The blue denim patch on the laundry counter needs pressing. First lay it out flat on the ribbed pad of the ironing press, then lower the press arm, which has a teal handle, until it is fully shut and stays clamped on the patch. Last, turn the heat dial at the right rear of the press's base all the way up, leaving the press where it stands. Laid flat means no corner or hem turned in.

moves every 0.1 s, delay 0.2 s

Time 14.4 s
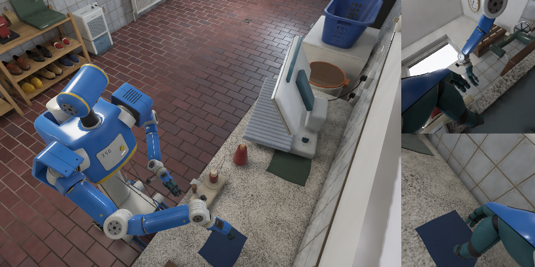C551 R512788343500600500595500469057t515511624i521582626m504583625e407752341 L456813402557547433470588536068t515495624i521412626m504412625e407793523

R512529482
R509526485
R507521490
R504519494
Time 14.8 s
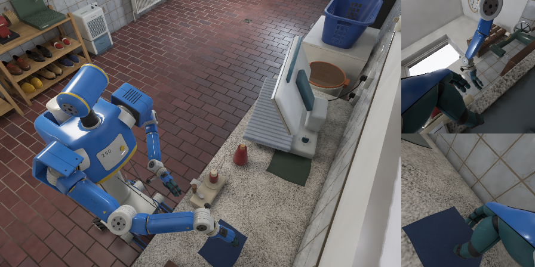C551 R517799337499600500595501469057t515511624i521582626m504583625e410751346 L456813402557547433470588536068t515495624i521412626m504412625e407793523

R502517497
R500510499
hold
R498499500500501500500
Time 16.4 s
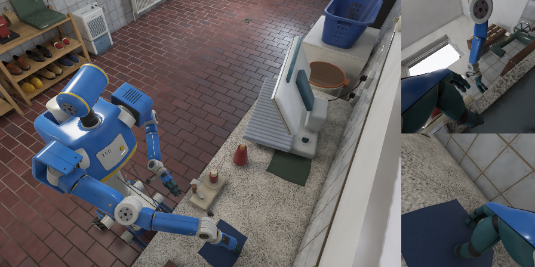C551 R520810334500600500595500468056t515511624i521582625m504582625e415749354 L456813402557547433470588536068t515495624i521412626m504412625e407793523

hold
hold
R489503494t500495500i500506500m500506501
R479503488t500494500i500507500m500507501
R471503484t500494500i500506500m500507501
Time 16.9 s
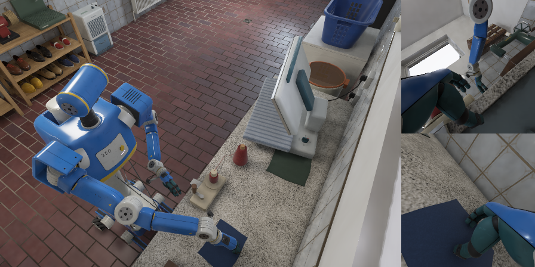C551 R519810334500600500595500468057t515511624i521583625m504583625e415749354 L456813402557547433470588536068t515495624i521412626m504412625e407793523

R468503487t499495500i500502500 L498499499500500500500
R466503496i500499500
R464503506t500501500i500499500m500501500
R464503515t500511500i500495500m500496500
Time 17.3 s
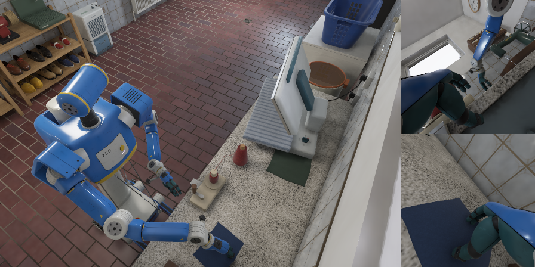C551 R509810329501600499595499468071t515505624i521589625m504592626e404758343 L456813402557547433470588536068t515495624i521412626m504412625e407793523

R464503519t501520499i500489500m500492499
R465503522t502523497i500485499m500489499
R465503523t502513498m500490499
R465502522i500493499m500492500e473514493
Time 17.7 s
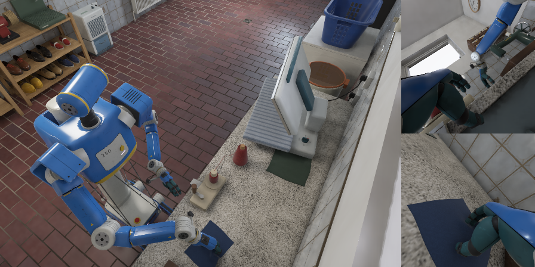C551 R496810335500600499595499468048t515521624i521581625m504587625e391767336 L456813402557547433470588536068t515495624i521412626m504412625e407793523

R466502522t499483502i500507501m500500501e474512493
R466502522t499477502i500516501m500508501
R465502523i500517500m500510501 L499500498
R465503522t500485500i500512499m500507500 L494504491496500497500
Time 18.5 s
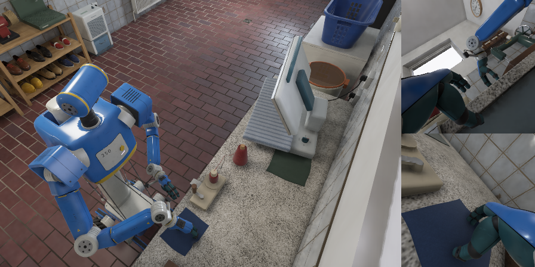C551 R469810353501600500595499468070t515505624i521591625m504590625e370779332 L453815397560539430475592529068t515495624i521412626m504412625e410795519

R476502515t500499500m500497501 L486509482492500494500
R485502509m500496501 L492504490496501497500
R493503504t500502500m500495500
Rt500503500m500495500 L500500500500500500500
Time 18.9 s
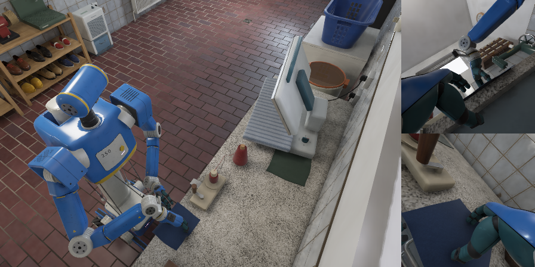C551 R459810359501600500595499468073t515502624i521587625m504591625e362782333 L447819388563521426486598516068t515495624i521412626m504412625e413801505

Rt500504500m500495500
R498502501t501504500m500495500
Rt501504500
Rt501504500m500496500
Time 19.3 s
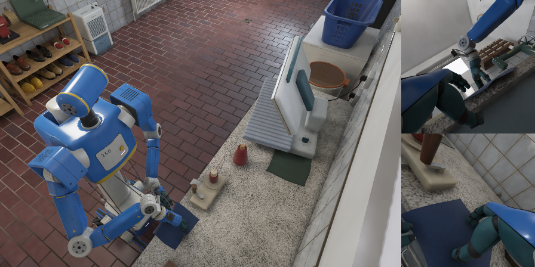C551 R458810360501600500595499468069t515504624i521587625m504589625e361783333 L446820388563521425486598515068t515495624i521412626m504412625e414801503

Rm500497501
Rt500503500
L500499501
hold
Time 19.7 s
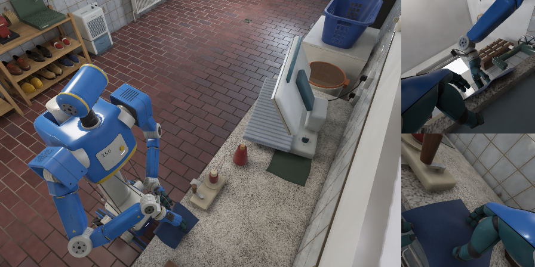C551 R458810360500600500595500468065t515507624i521587625m504586625e361783333 L447820388563521425486598516068t515495624i521412626m504412625e414801504

Rt500501501
Rm501499501
L500500500
hold
R498503501500498501500t500499500m501500500 L500499500
R496503503500496500500
R494503504501495500500
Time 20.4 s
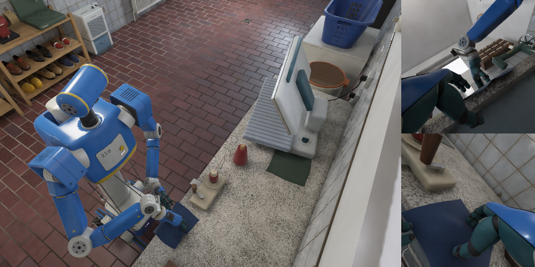C551 R458810360500600500595500468064t515508625i521587625m504586626e362782333 L447820388563521425486598516068t515495624i521412626m504412625e414801504

R493503504501494500500
R494503503500495500500t500497499m499500500
Rm499500500
Rt500496499
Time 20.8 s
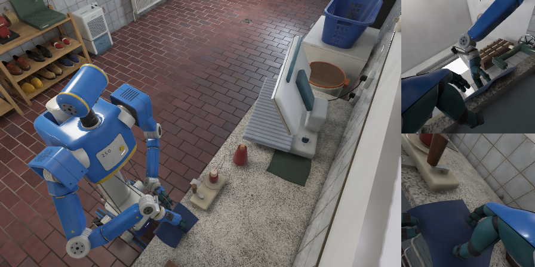C551 R457810361501600500597499474063t515509625i521587625m505586626e360782332 L447820388563521425486598516068t515495624i521412626m504412625e414801504

hold
hold
hold
hold
hold
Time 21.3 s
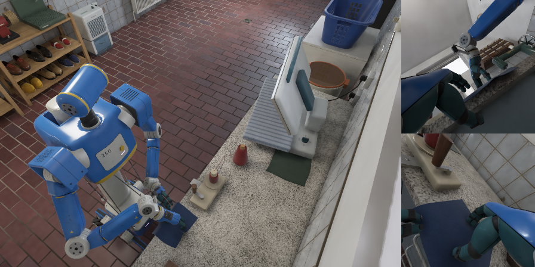C551 R456810361501600500597499476066t515506624i521587625m504587625e359782331 L447820388563521425486598516068t515495624i521412626m504412625e414801504

R497493500t500497500i500501500m500502500
R496484500500500500500t500497501
R492480500499501495500t500499501
R487484502497501489500
R481489503495501485500t500502500e465504500
R479491504495501482500e458506503
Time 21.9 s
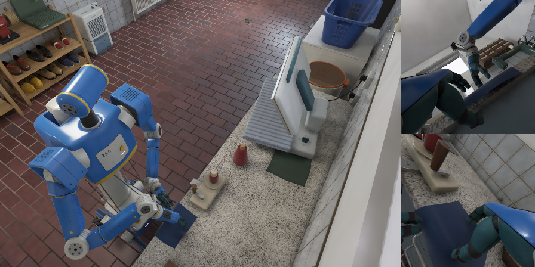C551 R455806361503600499597497476070t515503624i521588625m504589625e358781330 L447820388563521425486598516068t515495624i521412626m504412625e414801504

R477493503495502481500e454507507
R478494503495502482500
R478494504494502482500
R479495504494501481500
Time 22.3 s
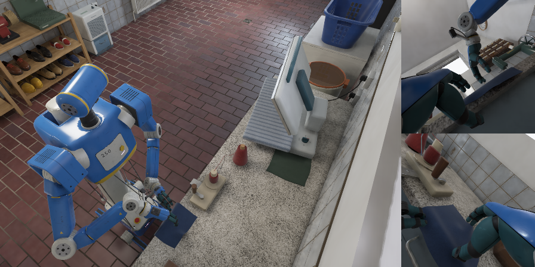C551 R448802362527596492593472475069t515505624i521588625m504589625e342784331 L447820388563521425486598516068t515495624i521412626m504412625e414801504

R480497503495501481500
R481499502495502482500
R483502502495502482500
R484504502494502481500
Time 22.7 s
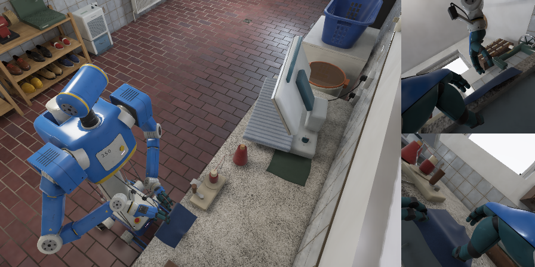C551 R441800362550585485582448476069t515505624i521588625m504589625e322786339 L447820388563521425486598516068t515495624i521412626m504412625e414801504

R485508501494501480500
R486511501494501481500
R488513500495501485500e478509573
R492514501496500491500e490505550
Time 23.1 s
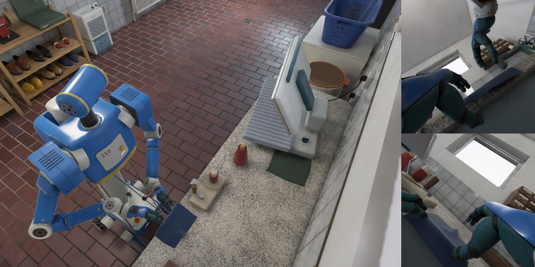C551 R435800362570568478564426479069t515505624i521588625m504589625e304790357 L447820387563521425486598516068t515495624i521412626m504412625e414801504

R495515500497500493500e497500512
R496514499497500492500e499496481
R495516498496500488500e505494458
R493521497495500484500
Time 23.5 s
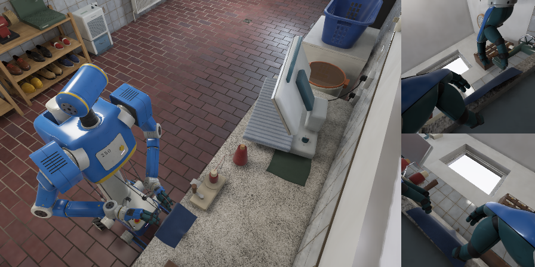C551 R431806362580554474552416483069t515505624i521588625m504589625e298792378 L447820388563521425486598516068t515495624i521412626m504412625e414801504

R493523497494500482500
R496522497494499482500 L500499500
R503516495496499487500 L506497497e500501497
R509511492498500492500 L514494493500500499500e504501494
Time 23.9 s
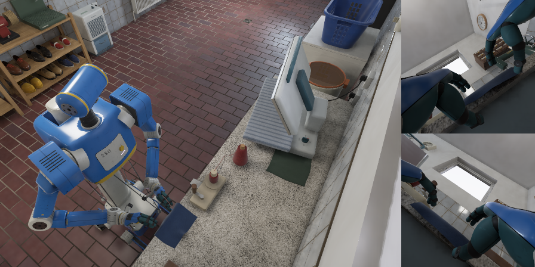C551 R429814361589535471533406489069t515505624i521588625m504589625e303791362 L447820387563521425486598516068t515495624i521412626m504412625e414801503

R515505489 L518493491
R517501488 L518493491
R512498492 L511495494
hold
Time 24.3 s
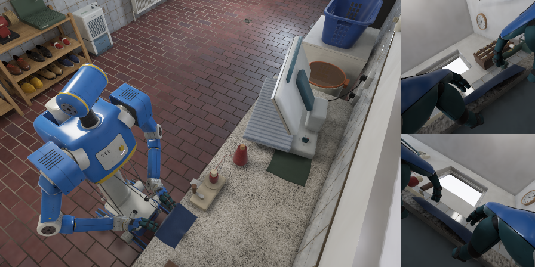C551 R432819358593521471520402493069t515505624i521588625m504589625e312794358 L451818385563521425487598516068t515495624i521412626m504412625e416801501

R500498500499500500500
R499498501
hold
L500499501
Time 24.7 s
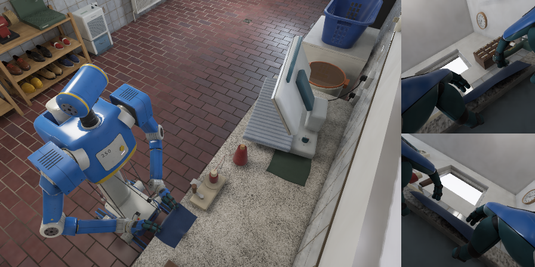C551 R436818356593521470520402493069t515505624i521588625m504589625e314794357 L454817383563521425487598516068t515495624i521412626m504412625e417801500

hold
R500499502
hold
hold
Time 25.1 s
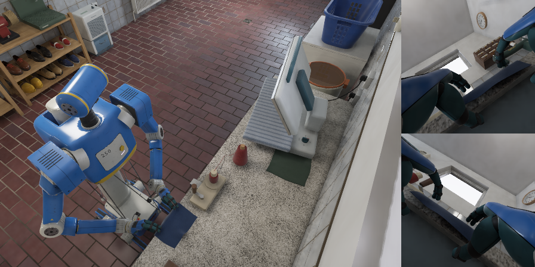C551 R436818356593521470520402494069t515505624i521588625m504589625e314794357 L454817383563521425487598516068t515495624i521412626m504412625e417801500

hold
R502495499t500509500i500489500m500490500 L501498500t500490500i500508500m500509500
R503492498t500512500i500487500m500488500 L502497499t500488500i500511500m500512500
R503491498t500511500i500487500m500488500 L503494499t500488500i500511500m500512500
R502492499t500510500m500489500 L502493500t500490500i500512500m500511500
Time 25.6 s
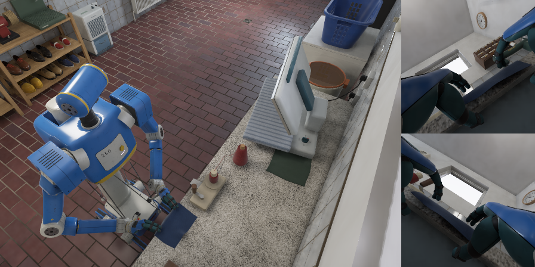C551 R436818356593521470520402494064t515507624i521586625m504587625e315794357 L454817383563521425487598516064t515493624i521414626m504414625e417801500

R500491501t500508500i500496500m500495500 L500491501t500492500i500506500m500505500
R498490502500500499500t500498500i500496500m500495500e495499502 L498490502t500501500i500501500m500500499
R497489502t501509498i500495499m500499499e495499502 L497489503t501490498i500504499m500501499
R496488503t502525495i500488497m500495498e494498501 L497488503t502474494i500513496m500506498
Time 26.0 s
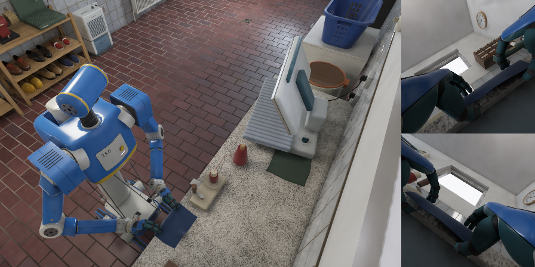C551 R437816355593522470521402493043t515515625i521573625m504572625e314794356 L455816383563521426486598516041t515484625i521428626m504428625e418801501

R496489503t501528495i500489497m500495498e494497500 L497489503t502472494i499514496m500507498
R497489502t501526495i500491498m500494499e495497500 L497488502t501474494i499510497m500506498
R496486503t501528494i500494499m500495499e495497500 L496486503t501471493i500506499m500505499
R495486504t501531493i500495499m500496499e496498500 L495486504t501468492i500505499m500505500
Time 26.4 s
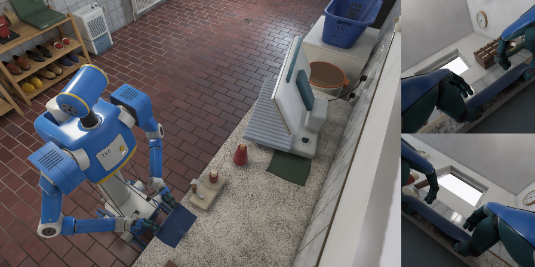C551 R436813356593522471521402493035t516515624i521562623m504568624e312793357 L455813384563522426486598517034t516484625i521439623m504432623e417801503

R494487504t501534492i500495499m500496499e497498500 L495487505t502464491i500505499m500505500
R494488504t499514499i500514504m500507503 Lt499487499i501486504m500493503
Rt498517499m500508503 Lt499485499
Rt498521498 L494490505t498481498
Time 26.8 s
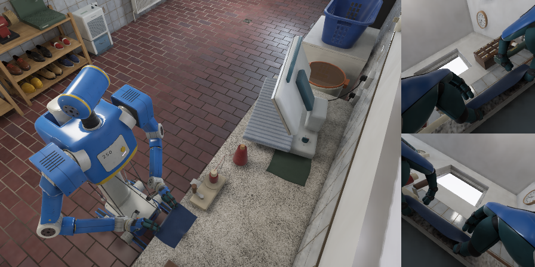C551 R436812355593522471521403493032t517511625i521555621m504562622e311793357 L455812383563522426486597517031t516488625i520446621m504438623e416801504

Rt498527497 Lt499474497
R498502502t499513498 Lt499487498
Rt500498500 Lt500501500
Rt500493501 Lt500506501
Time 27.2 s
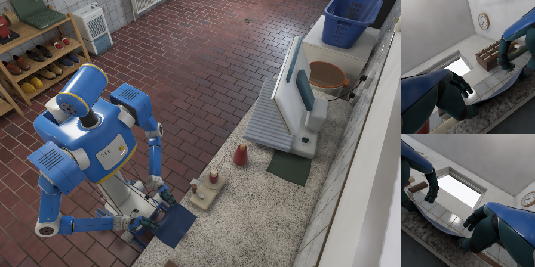C551 R434808356593520470519402494027t515528624i521570626m504570625e310792357 L453808385564520425487598515028t515473624i521431625m504430626e416800504

Rt501492501
R499500501 L499500501
Lt500502501
L500500500
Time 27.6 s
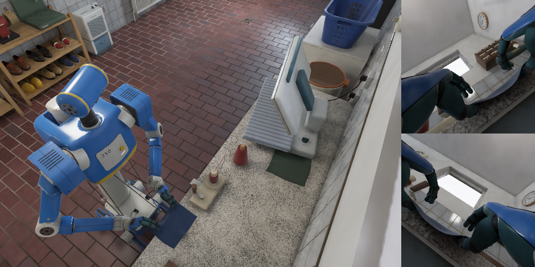C551 R435809356593521470520402494029t515526624i521570626m504570625e310793357 L454810384563521425487598516029t515475624i521431625m504430626e416801504

hold
hold
hold
R500499501t500505500i500494500m500495500 L499499501t501494500i500505500m500506500
